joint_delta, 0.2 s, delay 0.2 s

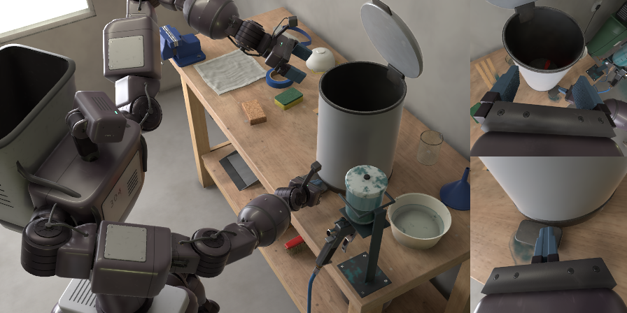R joints 84 -7 -85 48 -127 12 28, 594 379 37, 32 83 -46, 93 -36 0, 0. L joints 45 136 -40 126 -102 22 52, 518 488 409, 85 9 -51, 7 -100 -5, 94. Torso joints 234. Camera 816 -778 1313, -28 66 -69, 94 32 -8

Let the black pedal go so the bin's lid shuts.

R504495487488518497495500 L528503484509532521473500 T499
